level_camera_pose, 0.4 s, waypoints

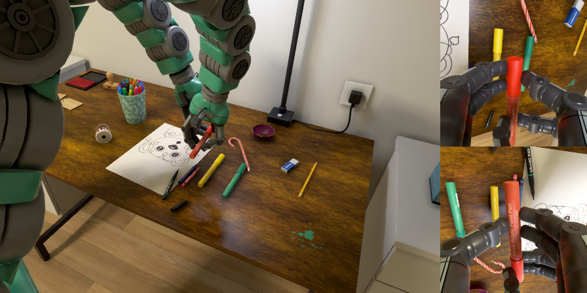R -39 468 611, -23 97 8, -90 -24 36, 8, tips 0 -12 144, 12 13 146, -12 13 145. L -18 468 680, 42 90 -12, 83 -43 -34, 10, tips 0 15 145, 12 -13 147, -12 -13 146. Camera 598, 1 61 79, 100 -2 0
R490617403477597508410476536008t500500500i500500500m500500500 L496617420542590488583457466010t500500500i500500500m500500500

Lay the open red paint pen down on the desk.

R489617401477597508410476536000t500526485i500475486m500477489 L497617424542590488583457466000t500469481i500525487m500524488
